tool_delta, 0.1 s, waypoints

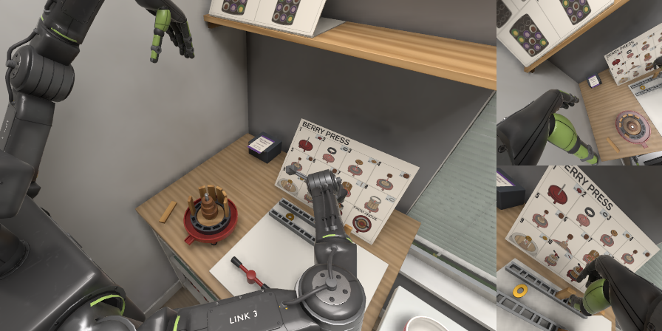R 229 652 497, 0 100 0, 65 0 76, 15, tips 15 26 124, 15 68 125, 6 43 74, -10 40 66, -21 40 59. L -186 211 615, -10 97 -20, -49 -22 -84, 96, tips 15 12 123, 21 -106 124, 4 -106 125, -13 -107 122, -28 -104 102. Base. Camera 1651, -2 69 72, 100 2 0

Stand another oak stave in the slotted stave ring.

R500500520500500501499t500500500i500500500m500500500r500501499l500500500 L499500500500499501500 B500500500
